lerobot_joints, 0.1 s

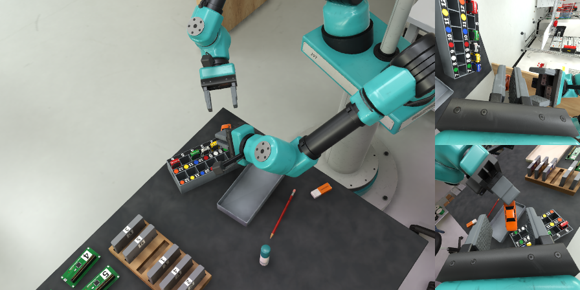R joints -11 36 94 74 34 71, 667 -2 263, 43 82 -39, 86 -50 -11, 58. L joints 1 41 98 -121 -48 -52, 712 69 228, 17 -86 -49, -17 -51 84, 10. Camera 1122 681 1332, -29 -46 -84, -82 57 -3
{"right_j1.pos": -11.3, "right_j2.pos": 35.5, "right_j3.pos": 93.9, "right_j4.pos": 74.1, "right_j5.pos": 34.1, "right_j6.pos": 71.0, "right_grip.pos": 62, "left_j1.pos": 1.4, "left_j2.pos": 41.4, "left_j3.pos": 97.6, "left_j4.pos": -120.7, "left_j5.pos": -48.0, "left_j6.pos": -52.0, "left_grip.pos": 11}

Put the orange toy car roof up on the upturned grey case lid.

{"right_j1.pos": -11.8, "right_j2.pos": 37.2, "right_j3.pos": 92.9, "right_j4.pos": 77.1, "right_j5.pos": 33.5, "right_j6.pos": 70.9, "right_grip.pos": 62, "left_j1.pos": 1.5, "left_j2.pos": 41.4, "left_j3.pos": 97.6, "left_j4.pos": -120.7, "left_j5.pos": -48.1, "left_j6.pos": -52.0, "left_grip.pos": 0}
